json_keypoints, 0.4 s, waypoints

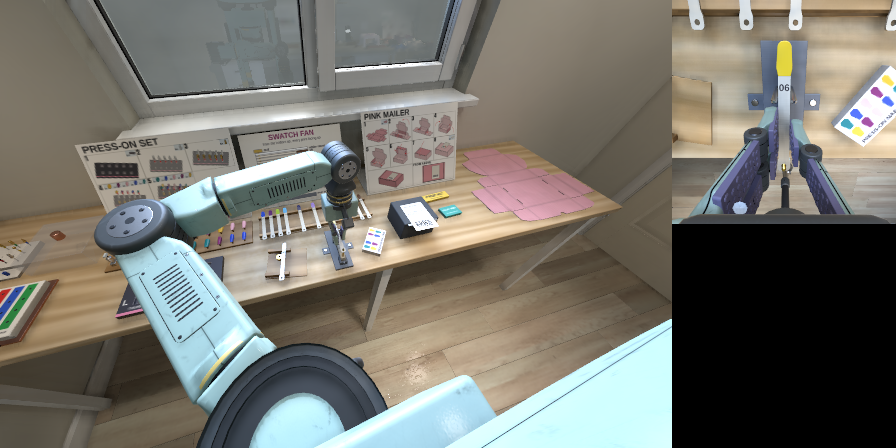R 620 -184 79, 0 0 -100, -9 -100 0, 10. Base. Camera 230 -28 589, 63 -24 -74, -35 -94 0
{"arm": {"points": [619.7, -183.8, 198.8, 621.2, -168.9, 78.8, 618.4, -199.0, 78.9]}, "base": [0.0, 0.0, 0.000]}

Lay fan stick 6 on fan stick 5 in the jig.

{"arm": {"points": [618.8, -183.4, 175.2, 620.2, -170.4, 55.2, 617.8, -196.6, 55.2]}}
